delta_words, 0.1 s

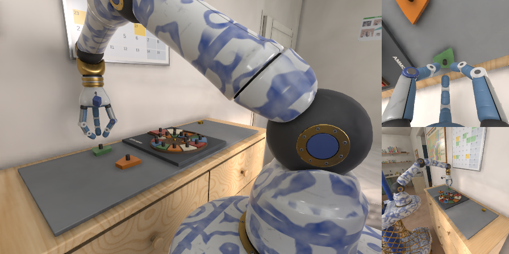R -296 191 598, 0 100 0, -100 0 2, 24, tips 0 -20 146, 17 10 146, -17 10 146. Base. Camera 266, 0 27 96, 100 -2 0

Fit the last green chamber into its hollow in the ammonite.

R down 11 away 1t500500500i500500500m500499500 B500500500
